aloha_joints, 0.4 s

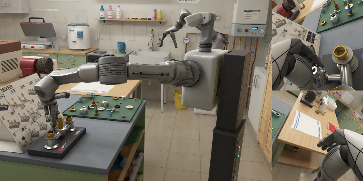R joints 26 98 16 111 -84 92 -150, 444 -400 1238, 0 0 -100, 100 0 0, 104, tips 9 -10 133, 25 112 135, 7 113 135, -11 113 131. L joints 64 93 -76 89 130 -46 -48, 598 545 950, 0 -3 -100, -74 67 -2, 22, tips 15 -31 134, 26 -67 135, 8 -71 135, -11 -46 60. Torso joints 698. Base. Camera -352 1360 1464, 49 -82 -28, -85 -52 2
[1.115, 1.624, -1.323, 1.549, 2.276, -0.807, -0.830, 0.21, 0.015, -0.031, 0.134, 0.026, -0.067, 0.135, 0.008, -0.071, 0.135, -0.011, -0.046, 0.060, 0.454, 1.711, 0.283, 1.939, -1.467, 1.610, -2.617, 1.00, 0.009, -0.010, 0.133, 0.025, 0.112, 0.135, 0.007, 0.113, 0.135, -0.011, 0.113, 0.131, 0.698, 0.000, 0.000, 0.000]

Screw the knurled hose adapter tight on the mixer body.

[1.146, 1.324, -1.172, 1.023, 2.342, -1.576, -1.640, 0.07, 0.018, -0.068, 0.118, 0.023, -0.051, 0.129, 0.006, -0.051, 0.126, -0.011, -0.045, 0.061, 0.455, 1.712, 0.279, 1.938, -1.467, 1.608, -2.618, 1.00, 0.009, -0.010, 0.133, 0.025, 0.112, 0.135, 0.007, 0.113, 0.135, -0.011, 0.113, 0.131, 0.698, 0.000, 0.000, 0.000]
